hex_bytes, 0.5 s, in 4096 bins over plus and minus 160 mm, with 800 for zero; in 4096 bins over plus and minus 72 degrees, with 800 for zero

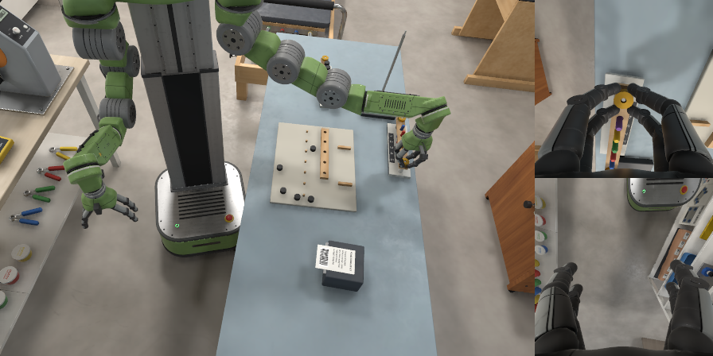R -440 1081 601, 0 100 0, 98 0 19, 126, tips 18 -74 147, 18 74 147, -18 74 147, -18 -74 147. L 542 1063 845, 0 100 1, -100 0 3, 8, tips 18 12 147, 18 -12 147, -18 -14 147, -18 13 147. Base. Camera 1143, 4 82 58, 100 -5 0

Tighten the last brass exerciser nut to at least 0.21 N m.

800800800800800800000800800800800800800800800800800800800802802814805806C51FFF8027807D38008B97BD8008A97C38007527BF800800800
